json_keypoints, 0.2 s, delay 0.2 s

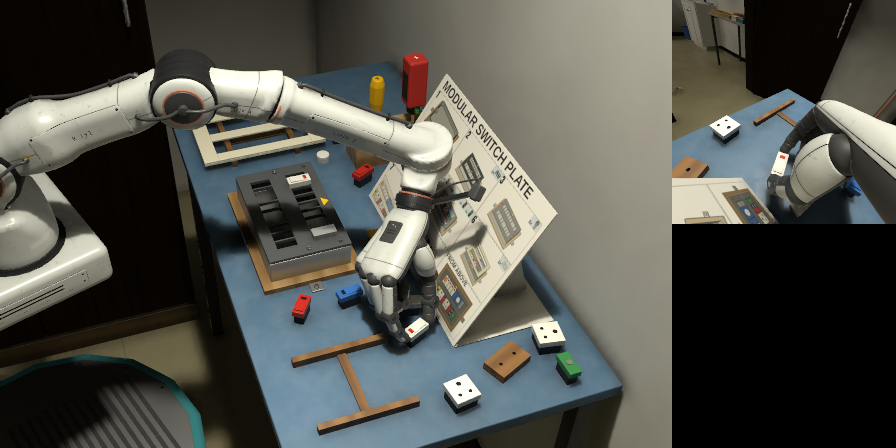R 532 -534 41, 0 -41 -91, -100 -9 4, 23, tips 21 36 177, 21 99 179, 9 61 105, -14 57 94, -30 55 84. Base. Camera -160 -1231 1155, 45 59 -67, 79 -61 -1
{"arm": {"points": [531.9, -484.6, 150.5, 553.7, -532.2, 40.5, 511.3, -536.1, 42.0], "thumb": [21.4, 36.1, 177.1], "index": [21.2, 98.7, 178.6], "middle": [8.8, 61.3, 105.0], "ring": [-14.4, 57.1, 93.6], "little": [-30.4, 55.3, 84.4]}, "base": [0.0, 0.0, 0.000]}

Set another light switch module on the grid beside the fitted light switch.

{"arm": {"points": [522.9, -469.9, 197.8, 546.6, -515.0, 88.3, 521.0, -520.5, 88.2], "thumb": [23.4, 61.3, 169.2], "index": [25.3, 72.7, 170.6], "middle": [8.9, 61.4, 96.7], "ring": [-14.3, 57.0, 86.4], "little": [-29.1, 56.7, 77.3]}}
